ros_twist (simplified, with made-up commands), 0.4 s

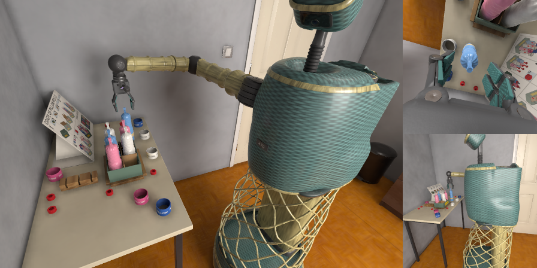R 575 -676 230, 1 0 -100, 100 -9 1, 72. Base. Camera 743 433 737, -44 -72 -54, -87 49 5

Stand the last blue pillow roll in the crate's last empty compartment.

twist: {linear: {x: 0.000, y: 0.003, z: -0.131}, angular: {x: -0.01, y: 0.01, z: 0.00}}
gripper: {position: 0.058}
cmd_vel: {linear: {x: 0.000, y: 0.000}, angular: {z: 0.000}}
